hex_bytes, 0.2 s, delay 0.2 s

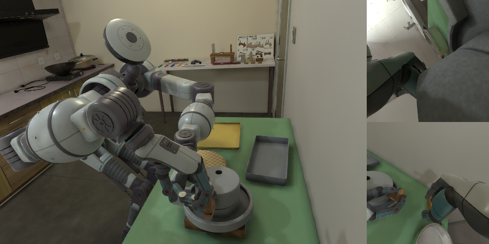R -38 400 450, 0 100 0, 96 0 -27, 37, tips 21 29 153, 30 87 154, 5 87 155. L 12 493 545, 63 5 -77, 78 -7 63, 19, tips 19 -38 152, 30 -78 154, 6 -77 154. Camera 678, -4 42 91, 99 10 0

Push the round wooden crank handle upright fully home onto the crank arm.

7FE7FF800800800800AF68008008008008008008008008007E47FC7D5800800800CE780980B7F48007EA8037FE7EE804
